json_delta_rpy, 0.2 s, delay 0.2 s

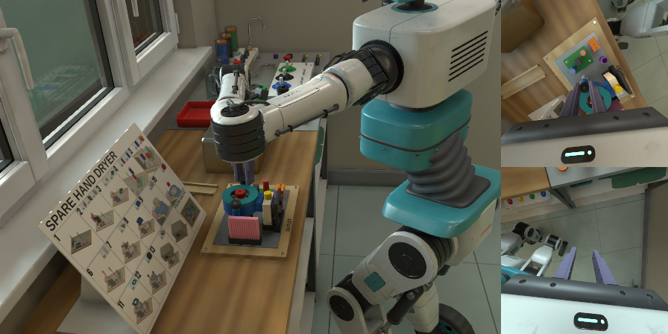R 330 -342 211, 0 0 -100, 26 -96 0, 40. L 301 348 111, 0 0 -100, -99 -17 0, 22. Base. Camera -515 1074 764, 64 -59 -50, -71 -70 -8

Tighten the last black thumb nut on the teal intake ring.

{"left": {"position": {"x": 0.5, "y": 0.5, "z": -0.1}, "rotation": {"roll": -0.3, "pitch": -0.4, "yaw": -21.9}, "grip": 0.11}}
